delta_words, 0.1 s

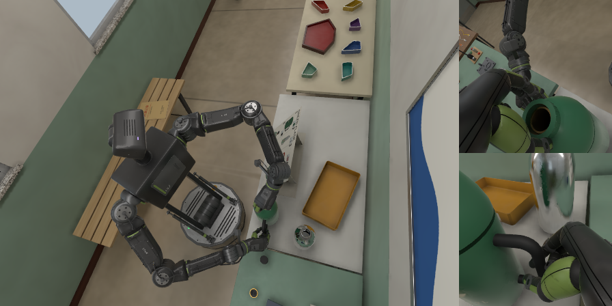R -92 1235 197, 19 70 69, 96 1 -27, 2, tips 15 34 124, 16 59 125, 6 43 74, -10 40 66, -21 39 60. L -69 1067 288, 0 100 0, 68 0 73, 49, tips 13 -12 124, 25 -76 125, 6 -77 125, -10 -40 59, -21 -40 53. Base. Camera 1327, -19 87 45, 98 21 0

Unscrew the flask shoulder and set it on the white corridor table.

R right 0 tipaway 0 close 1t500501500i500500500m500500500r500500500l500500500 L right 1 up 1 away 1 ccw 23 close 15t505467492i497517497m499517495r500499498l500499498 B500500500
